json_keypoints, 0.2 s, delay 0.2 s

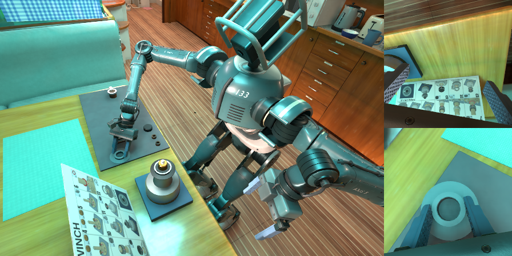R 509 -196 30, 45 36 -82, 64 -77 1, 47. L 317 358 254, 29 -18 -94, 50 86 -1, 110. Base. Camera 630 449 772, -45 -57 -68, -83 55 9
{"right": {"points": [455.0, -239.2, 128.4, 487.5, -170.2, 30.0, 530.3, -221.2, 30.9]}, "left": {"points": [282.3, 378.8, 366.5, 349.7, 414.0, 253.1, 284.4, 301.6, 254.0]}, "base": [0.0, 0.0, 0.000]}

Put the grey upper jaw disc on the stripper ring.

{"right": {"points": [454.2, -237.1, 149.4, 490.1, -172.0, 51.1, 526.2, -215.2, 51.8]}, "base": [0.0, 0.1, 0.000]}
